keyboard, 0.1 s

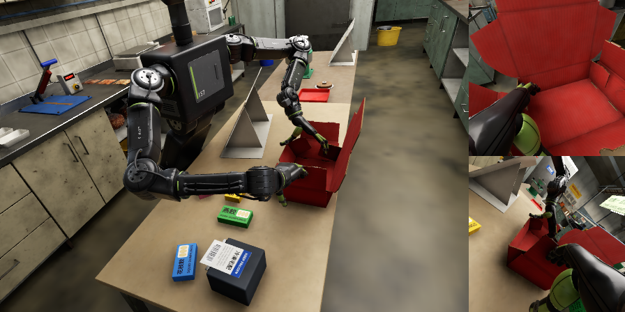R 89 564 619, 27 94 20, 44 -30 85, 85, tips 15 -3 124, 21 97 126, 4 98 125, -13 98 121, -27 98 106. L 180 607 868, -30 86 -41, -91 -14 39, 96, tips 15 36 106, 21 -130 107, 4 -130 108, -12 -131 104, -31 -127 80. Base. Camera 1455, -8 56 82, 99 14 0

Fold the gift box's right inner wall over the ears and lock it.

R> z3
